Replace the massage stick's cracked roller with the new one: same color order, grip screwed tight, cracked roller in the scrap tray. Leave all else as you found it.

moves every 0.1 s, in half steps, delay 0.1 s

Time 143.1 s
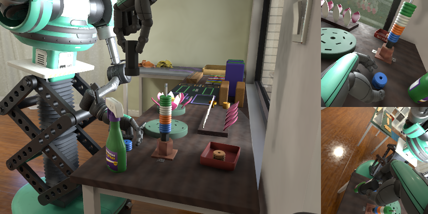C516 R486508390500600500410500544010t517529624i515563625m506545563r490543556l478542551e434449408 L476588446525560424405500469056t515488625i524418626m506417626r490460566l478461559e452551558

hold
Rt499511498
hold
Lt500497500i500502500m500504500
L499498503t500495500i500505500m500506500
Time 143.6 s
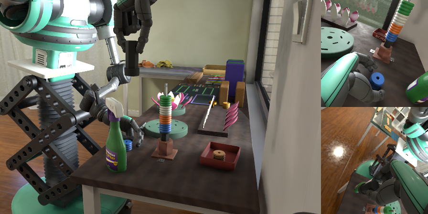C516 R486508390500600500410500544010t516529625i515563625m506545563r490543556l478542551e434449408 L476588446524560424405500470055t515488625i524418626m507418626r490460566l478461559e452551557

L499498503500498500500
L498498501t500496500i500505500m500506500
L497498499500502500500t500496500i500506500m500506500
Lt500496500i500506500m500506500
L501500502t500496500i500507500m500506500
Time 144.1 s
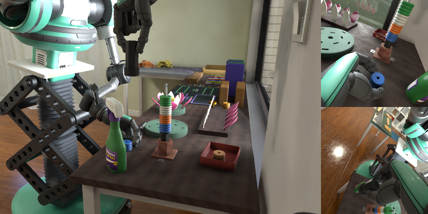C516 R486508390500600500410500544010t516529625i515563625m506545563r490543556l478542551e434449408 L476588446524561424405500470039t515481625i524427626m506428626r490460566l478461559e452551558

Lt500495500i500507500m500506500
Lt499495500i500507500m500506500
Lt499500499i500507499m500501499
Lt500494499i499503499m500503499
Lt501486497i499504498m500505497r500500498l501500498
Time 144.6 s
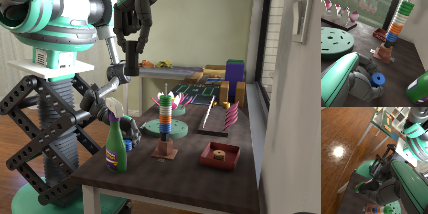C516 R486508390500600500410500544010t516529625i515563625m506545563r490543556l478542551e434449408 L476588446524561424405500470033t515481625i524434626m507432626r490460566l478461559e452551558

Lt502479495i499506498m499508497r500500497
Li499508498m499509497l501500497
Li499509498r500500497
L500498500r500500497l501500498
L500490500t501483496i498510497r500500497l500500498
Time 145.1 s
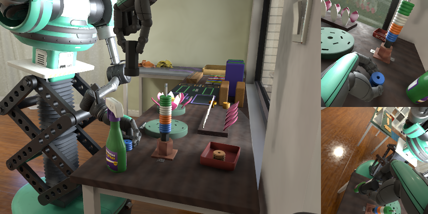C516 R486508390500600500410500544010t516529625i515563625m506545563r490543556l478542551e434449408 L476588446524561424405500470030t516477624i524433626m506433625r490460562l479461556e452551558

L500476500r500500497l500500498
L503456501
L509438504500502500500t501482496r500499497l500499498e517496509
L526424508500506500500e533492521
L542416513500512500500e545486530
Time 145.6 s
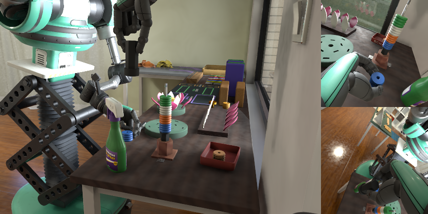C516 R486508390500600500410500544010t516529625i515563625m506545563r490543556l478542551e434449408 L478576447523561424404500472030t515478624i523433625m506433625r491459558l479460553e455550560

L557416518500516500500r499499499l500499499e554480538
L566418522500520500500e561474546
L569422525499522498500e565468548
L571422524499522498500r500499499l500499499e565462546
L573422523500522500500e564454544
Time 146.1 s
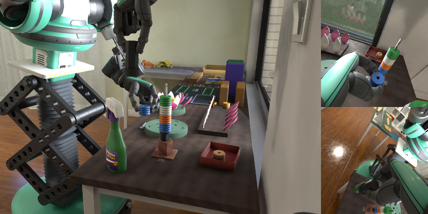C516 R486508390500600500410500544010t516529625i515563625m506545563r490543556l478542551e434449408 L494555452510561421401501488030t515478624i523433625m506433625r490458557l478458552e470543571

L572422521500522500500e563448542
L568426519498526501500
L563432513500532500500
L553444504500536500500
L542456497500536500500
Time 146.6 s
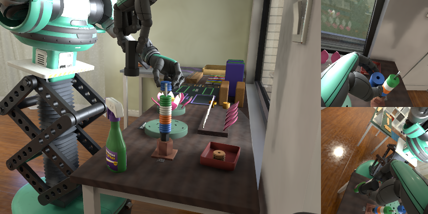C516 R486508390500600500410500544010t516529625i515563625m506545563r490543556l478542551e434449408 L509537455489561421401501514030t515478624i523433625m506433625r490458556l478458551e486528580

L530468492498534501500
L524474489498530501500
L512476481501524502500
L504472475500516500500
L495476475500508500500e519484477
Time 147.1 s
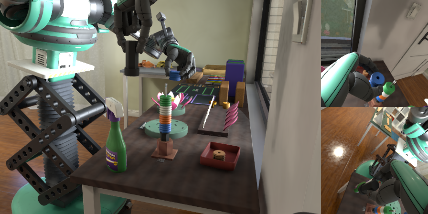C516 R486508390500600500410500544010t516529625i515563625m506545563r490543556l478542551e434449408 L514529452471560426407500537030t515478624i523433625m506433625r490458556l478458551e493519580

L494484481
L496490489
hold
hold
hold
L493500492
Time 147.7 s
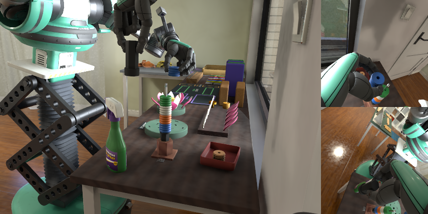C516 R486507390500600500410500544010t516529625i515563625m506545563r490543556l478542551e434449408 L513527449470560426407500538030t515478624i523433625m506433625r490458556l478458551e495517577

L486502480502500499500
L477506465506500499500
L473506453508500498500
L473504458
L481504471504500500500
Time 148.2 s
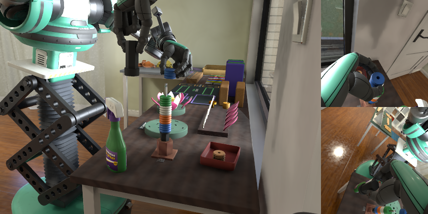C516 R486508390500600500410500544010t516529625i515563625m506545563r490543556l478542551e434449408 L508528441471563428407500538030t515478624i523433625m506433625r490458556l478458551e496520568

L490502487
hold
Lt500482496i500509498
hold
L500500500
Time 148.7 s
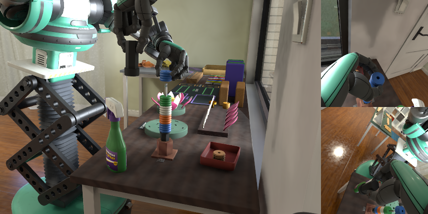C516 R486508390500600500410500544010t516529625i515563625m506545563r490543556l478542551e434449408 L507529439471564429407499538030t515478624i524433625m506433625r490458556l478458551e496520565

Rt500512496 L501502497
L502506496
L501508495
L500508496
L499508498
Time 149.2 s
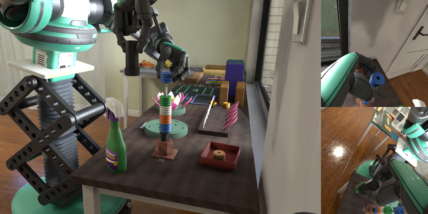C516 R486508390500600500410500544010t515530624i515564625m506545563r490543556l478542551e434449408 L507530438470564429407499538030t514478624i524434625m506433625r490458556l478458551e495521564

L498508501
hold
hold
Lt502482496i498508498
hold
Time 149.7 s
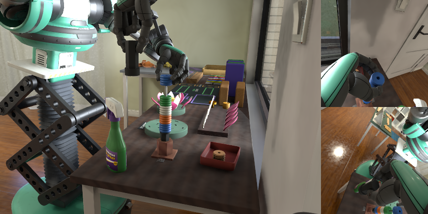C516 R486508390500600500410500544010t515530624i515564625m506545563r490543556l478542551e434449408 L507532438471564429407499538030t514478624i524434625m506433625r490458556l478458551e495521565

L501500502
L501508502
L499520503
L498532501e494506506
L500540500
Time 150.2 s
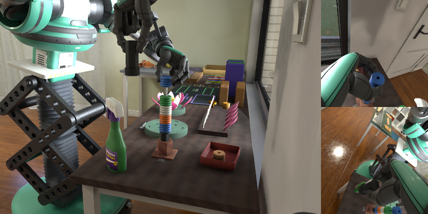C516 R486508390500600500410500544010t515530624i515564625m506545563r490543556l478542551e434449408 L507534438471564429407499538030t516478624i524433625m506433625r490458556l478458551e494522565

L501544502
L500524500
L500506500
hold
L498500501
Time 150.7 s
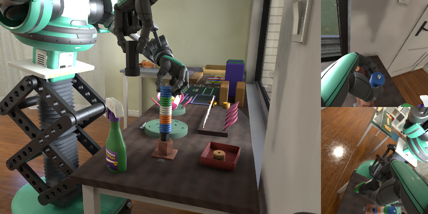C516 R486508390500600500410500544010t515530624i515564625m506545563r490543556l478542551e434449408 L507540438470564429407499538030t515478624i524433625m506433625r490458556l478458551e493524566

hold
Lt501486497i499507498m500506498
Rt502511497 Lt500495499i500502499m500502499
L500500500500498500500t500501500i500499500m500499500
Lt500501500i500499500m500499500
L500500500500502500500t500502500i500498500m500498500
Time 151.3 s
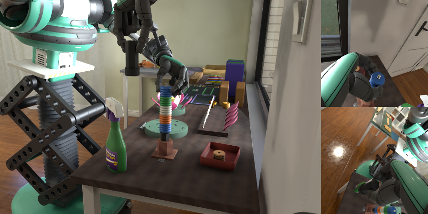C516 R486508390500600500410500544010t516530624i515564625m506545563r490543556l478542551e434449408 L507540438471564429407499537033t515480624i524432625m506432626r490458556l478458551e493524566

Lt500502500i500497500m500498500
R501498502 Lt500505500i500493500m500493500r500501501l500501501
R503500510 L498498501t500510500i500488500m500488500r500503503l500500503
R508502523 L499496503t500507500m500489500r500502506l500501504
R516504544e508510498 L503496510l501502506
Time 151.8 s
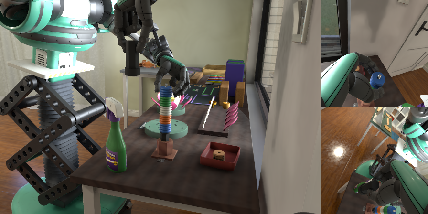C516 R487508391500600500410500544010t516530624i515564625m506545563r490543556l478542551e434449408 L507541438470564430408499538050t515487624i524422625m506422626r490460558l478458553e493524566

R526506566e508518498 L508494518r500500503
R534508584e519526501 L515492538r500500502l500501502
R539510595e525530507 L520492555498500501500r500500502l500500502
R540510602e530532513 L525506568496500500500r500500502
R541512603e540526525 L523528572497500502500t500499500r500500502
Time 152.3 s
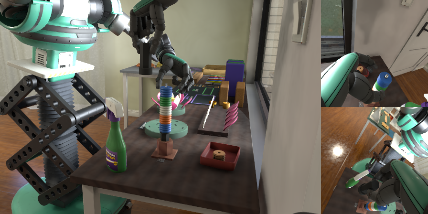C516 R495510411500600500410500544010t516530624i515564625m506545563r490543556l478542551e440455409 L511539447470564429407500538056t515489624i524419625m506418626r490460564l478460558e493521577

R542508601e542510538 L522538566494500501500r500500502l501501501
R538508594 L517540557494500501500
R529512575 L510534542
R523514556 L506522527498500501500
R512524530
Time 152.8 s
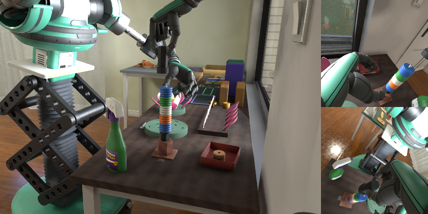C516 R504513434499600500410500544010t516530624i515564625m506545563r490543556l478542551e449459418 L515548461470561426407500538055t515488624i524419625m506418626r490460566l479461560e488520590

R504532511 L501504502
R499532503e503506501
R498522501
R498510501 L498498501
hold
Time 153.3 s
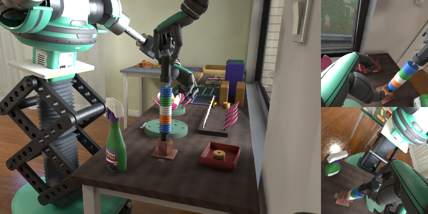C516 R506520436500600500410500544010t516530624i515564625m506545563r490543556l478542551e450461419 L516549462470560426407500538055t515488624i524419625m506418626r490460566l479461560e488520590

Rt500511497
hold
R500498500
hold
R503500501
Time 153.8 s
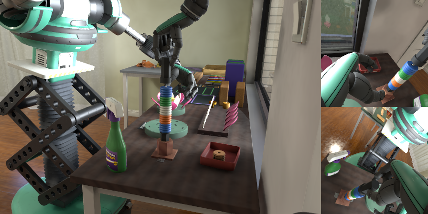C516 R506520436500600500410500544010t515530624i515564625m506545563r490543556l478542551e450461419 L515549462470560426407500538055t515488624i524419625m506418626r490460566l479461560e488520590

R502504499
R500508500
R500508500
R500508500
hold
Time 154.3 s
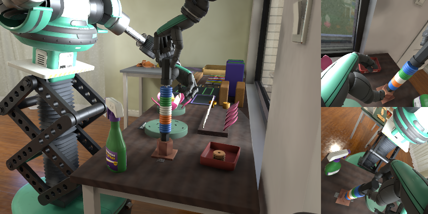C516 R506522436500600500410500544010t515530624i515564625m506545563r490543556l478542551e451462419 L515549462470560426407500538055t515488624i524419625m506418626r490460566l479461560e488520590

R498502501
hold
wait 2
R500500500
hold
R498502501
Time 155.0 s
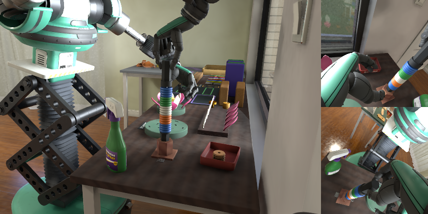C516 R506522436500600500410500544010t515530624i515564625m506545563r490543556l478542551e451462419 L515549462470560426407500538055t515488624i524419625m506418626r490460566l479461560e488520590

R498504501
R500504500500512500500
R500504500500530500500
R499504498499550498500
R499504498499568498500e464512449
R499504498499592498500e443520429
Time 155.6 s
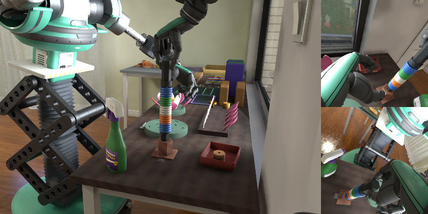C516 R506523436500600500424500565010t514530624i515564625m506545563r490543556l478542551e446463413 L515549462470560426407500538055t515488624i524419625m506418626r490460566l479461560e488520590

R499504498499610498500e424524417
R499502498499618498500
R498502501501618497500e403492431
R498502501501618497500
R498502501501618497500e405468460 Le501498502
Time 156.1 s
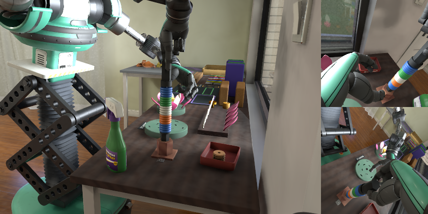C516 R506523436500600499509501600010t514530624i515564625m506545563r490543556l478542551e425463395 L515549462470560426407500538055t515488624i524419625m506418626r490460566l479461560e488520590

R498502501501614497500
R499502503501608497500e437442495
R499502503501592497500t503511497
R499502503502576499500e481424527
R499502503500568500500
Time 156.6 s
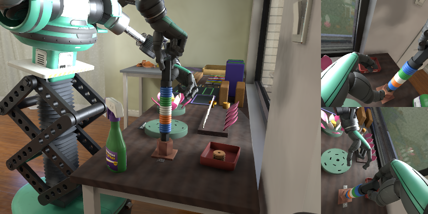C516 R506523436500600500584500554010t514530624i515564625m506545563r490543556l478542551e411449395 L515549462470560426407500538055t515488624i524419625m506418626r490460566l479461560e488520590

R498502501500566500500e506422547
R498502501497564499500e507446537
R500502500499566498500e513470527
R502502499499568498500e517492513
R502500499499578498500e529514502
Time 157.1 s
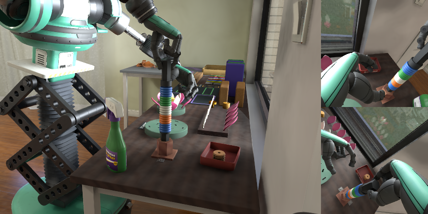C516 R505523436500600500600500499010t515530624i515564625m506545563r490543556l478542551e413437403 L515549462470560426407500538055t515488624i524419625m506418626r490460566l479461560e488520590

R503500501499598498500e549534497
R503498501499612498500e573550502
R502498499499618498500e585544520
R502500499500620500500
R501500502500620500500e588506565
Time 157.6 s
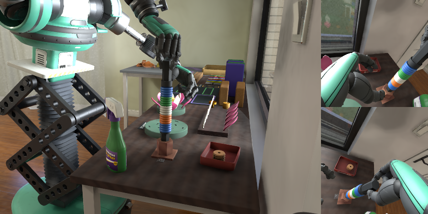C516 R506523436501600501562500421010t515530624i515564625m506545563r490543556l478542551e430446406 L515549462470561426407500538055t515488624i524419625m506418626r490460566l479461560e488520590

R499500503498618501500
R498500501499618503500e572510569
R498500501499618503500
R498500501499618503500e552528551
R498502501500606500500
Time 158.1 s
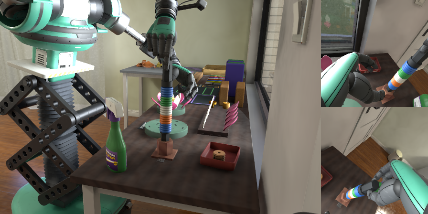C516 R506523436500600500463500407010t515530624i515564625m506545563r490543556l478542551e447450421 L515549462470560426407500538055t515488624i524419625m506418626r490460566l479461560e488520590

R498500501500586500500
R497500499500556500500
R497502499501526502500
hold
R500500500500500500500
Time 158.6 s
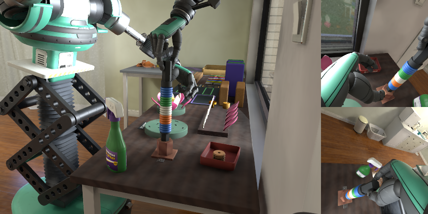C516 R505523436500600500420500440010t515530624i515564625m506545563r490543556l478542551e451455424 L515549462470560426407500538055t515488624i524419625m506418626r490460566l479461560e488520590

hold
Rt502506499i501495499
Rt499500500i500499500
R500502500500498500500t500499500i500501500
R500502500500496500500t500498500i500502500
R500500500500490500500t500498500i500502500
R500498500500480500500t500497500i500503500e495490499
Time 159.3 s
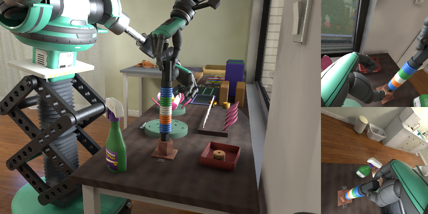C516 R505523436500600500422500437013t515527624i515566625m506545563r490543556l478542551e451454424 L515549462470560426407500538055t515488624i524419625m506418626r490460566l479461560e488520590

R500498500500462500500t500497500i500503500
R500498500500444500500m500499502r500499502l500499501
R501498502500424500500t500498500i500502500m500499506r500498503l500498504e474470483
R501498502500406500500r500498506l500499503
R499498503500396500500m500500506l501499505e453466462
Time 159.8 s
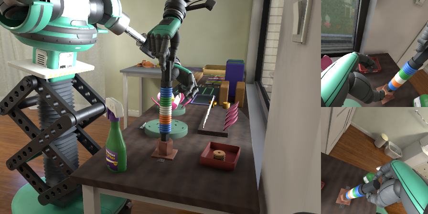C516 R506523436500600500467500406018t515524624i515570625m506544568r490541560l478540554e446448420 L516548462470560426407500538055t515488624i524419625m506418626r490460566l479461560e488520590

R498498501500392500500m500500502r500500504
R500498500500392500500m500500502r500500502l500500503e434478446
R500498500500392500500m500500502r500500502l500500502
R498498501500392500500r500500502l500500502e422500436
R498496501500392500500m500500502
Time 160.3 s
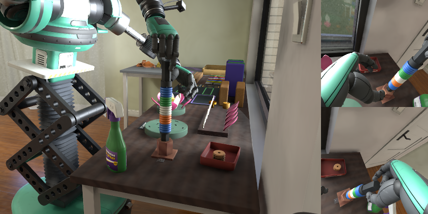C516 R506523436500600500559500419018t515524624i515570625m506544571r490541564l478540558e429445406 L515549462470560426407500538055t515488624i524419625m506418626r490460566l479461560e488520590

R498498501501392502500m500500502r500499501
R499500498501392502500m500500502r500499501l501499501e420554433
R500500496500398500500m500500502
R500500496502406499500
R501500497503412501500
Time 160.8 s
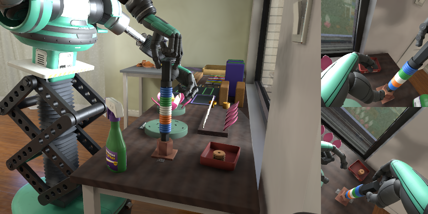C516 R505523437500600499600500498018t515524624i515570625m506544574r490540566l479539560e411455392 L515549462470561426407500538055t515488624i524419625m506418626r490460566l479461560e488520590

R501500497501414502500e481548479
R501500497501416502500e496564481 Le500500500
R501502497501414502500e513580486
R501502497501406502500e529578495
R501502497501398502500
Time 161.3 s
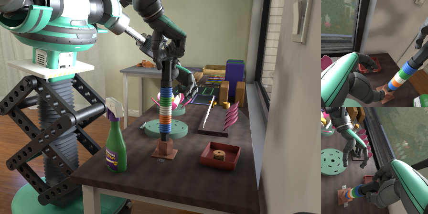C516 R506523436499600499573501568018t515524624i515570625m506544574r490540566l479539560e412471389 L515549462470561426407500538055t515488624i524419625m506418626r490460566l479461560e488520590

R500500500503392501500
R500500500503390501500
R500500500501390502500e588512544
R500500500500390500500
R501500502498390501500e590492564
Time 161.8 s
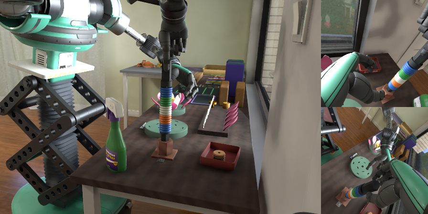C516 R506523436500600501486499599018t515524624i515570625m506544574r490540566l479539560e432477397 L515549462470561426407500538055t515488624i524419625m506418626r490460566l479461560e488520590

R501502502498390501500
R500498500498390501500e577486574
R500500500498398501500e562482568
R500498500497416502500e543472556
R499500498496440500500e528474537
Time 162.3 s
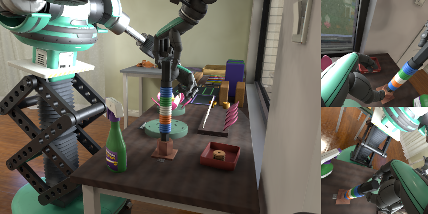C516 R506523437500600502414499552018t515524624i515570625m506544574r490540566l479539560e449473413 L515549462470560426407500538055t515488624i524419625m506418626r490460566l479461560e488520590

R501498497497468499500
R501498497
hold
hold
R500500500498498501500t500504500i499496500
Ri499495500
